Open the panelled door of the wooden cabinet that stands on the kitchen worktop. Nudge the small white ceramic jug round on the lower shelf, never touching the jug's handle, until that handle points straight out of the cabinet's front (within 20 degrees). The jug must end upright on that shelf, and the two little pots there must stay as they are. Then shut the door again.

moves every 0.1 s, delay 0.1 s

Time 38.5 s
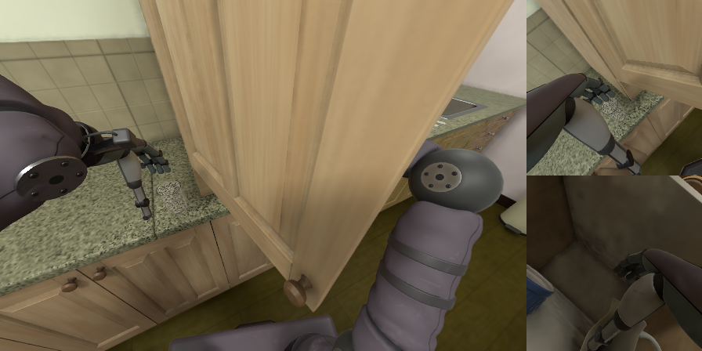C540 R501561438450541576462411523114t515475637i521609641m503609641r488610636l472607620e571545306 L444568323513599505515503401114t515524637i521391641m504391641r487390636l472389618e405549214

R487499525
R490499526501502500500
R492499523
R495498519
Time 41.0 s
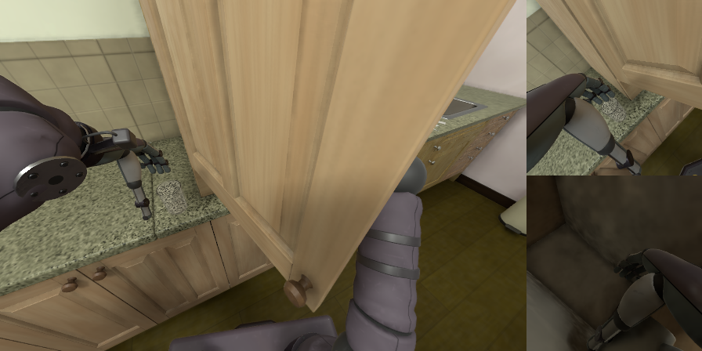C540 R501560458455539581465410524114t515475637i521609641m503609641r488610636l472607620e564556321 L444568323513599505514503401114t515524637i521391641m504391640r487390636l472389618e405549214

R494496481
R496495470500499499500
R504496460499499498500
R510496453498498498500
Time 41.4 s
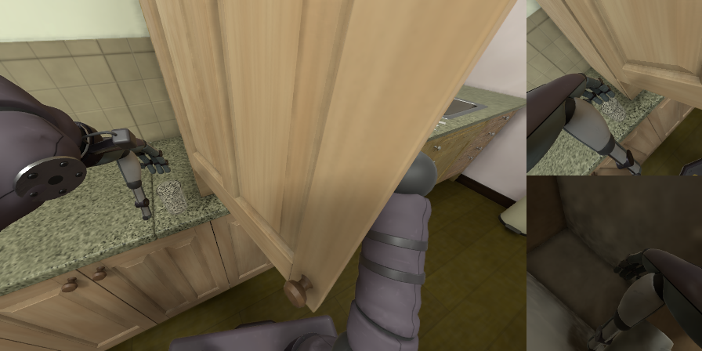C540 R499559450455539580464410524114t515475637i521609641m503609641r488610636l472607620e566550314 L444568323513599505514503401114t515524637i521391641m504391640r487390636l472389618e405549214

R512495449496498498500
R511494449496497498500
R505494457496497497500
R502494467
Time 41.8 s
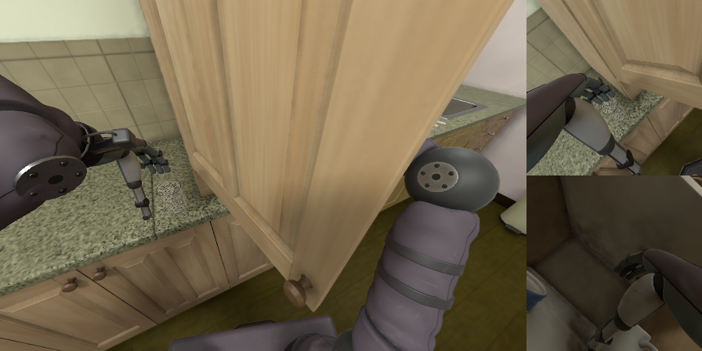C540 R503558434454543578461411526114t515475637i521609641m503609641r488610636l472607620e571542300 L444568323513599505514503401114t515524637i521391641m504391641r487390636l472389618e405549214

R500496480497499498500
hold
hold
hold
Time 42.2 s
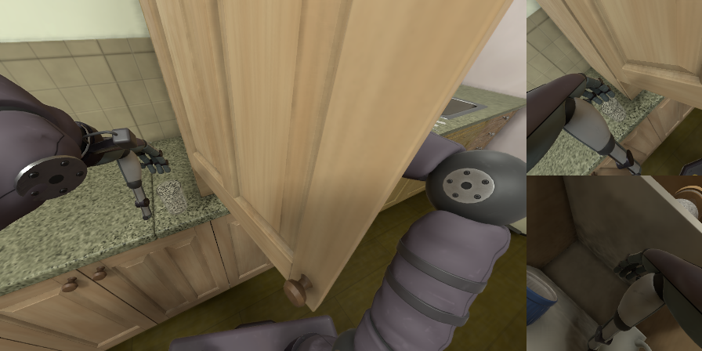C541 R503562426455546577460413528114t515475637i521609641m503609641r488610636l472607620e570545292 L443573321513599505513503401114t515524637i521391641m504391641r487390636l472389618e402554213

R500499499
hold
R501500501502500499500
R502502504504502498500
R504505511507504496500
R505507518511507493500
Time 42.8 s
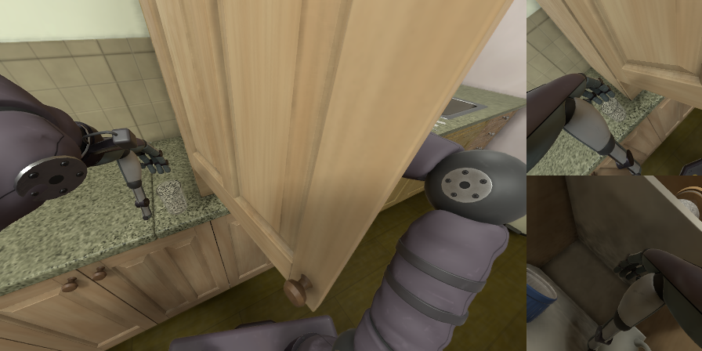C540 R503558431456544579458413525114t515475637i521609641m503609641r488610636l472607620e571540297 L444568323513599505514503401114t515524637i521391641m504391641r487390636l472389618e405549214

R505508524512509492500
R505507528511508493500
R503506529507506495500
R503504529504504497500
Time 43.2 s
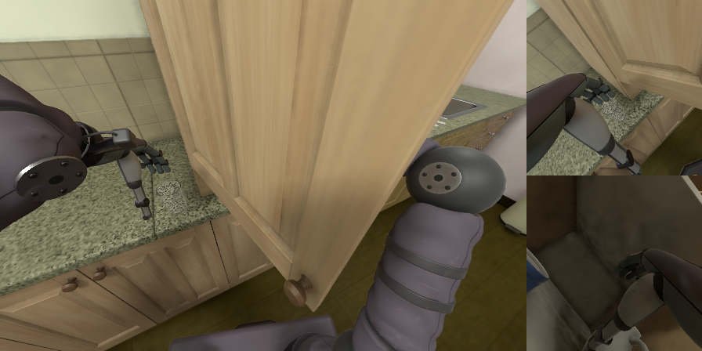C540 R505561440467537587453414519114t515475637i521609641m503609641r488610636l472607620e568543304 L444568323513599505515503401114t515524637i521391641m504391641r487390636l472389618e405549214

R499502528502504499500
R496500526501504500500
R494499522500505500500
R495499517500505500500
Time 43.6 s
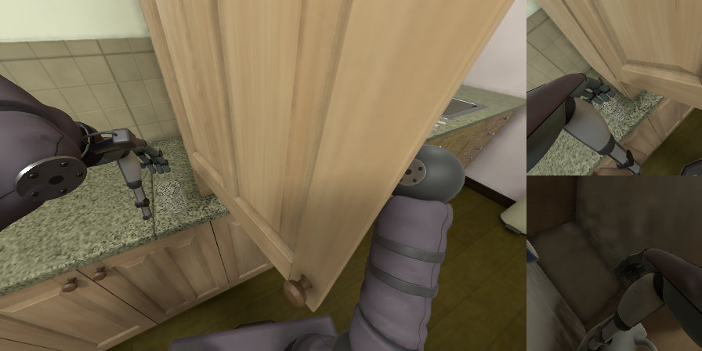C540 R505561450471536589453414520114t515475637i521609641m503609641r488610636l472607620e564547311 L444568323513599505515503401114t515524637i521391641m504391640r487390636l472389618e405549214

R495499510
R495498501
R495497491
R497496481500501500500
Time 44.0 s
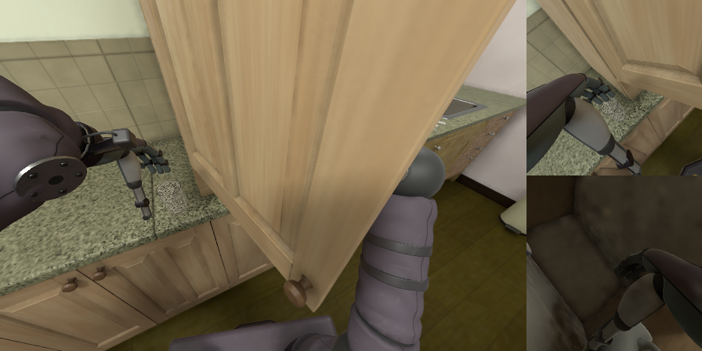C540 R503561452474536589454414521114t515475637i521609641m503609641r488610636l472607620e562548312 L444568323513599505514503401114t515524637i521391641m504391640r487390636l472389618e405549214

R502496472
R509495464500502500500
R516496461499503500500
R523495461499503499500
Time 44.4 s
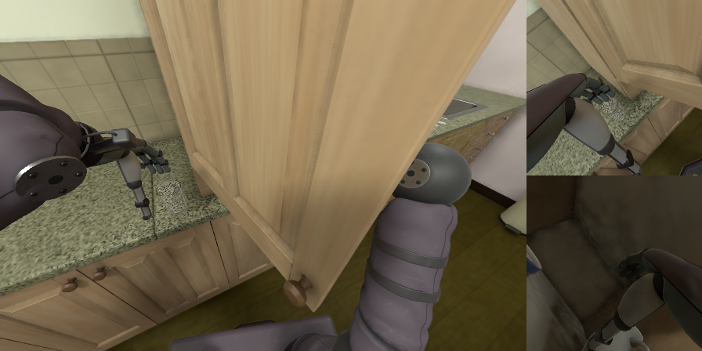C540 R505560441475536590454414522114t515475637i521609641m503609641r488610636l472607620e564542303 L444568323513599505514503401114t515524637i521391641m504391640r487390636l472389618e405549214

R528494465499504499500
R533492471499504499500
R533492478499504500500
R529493485499503500500
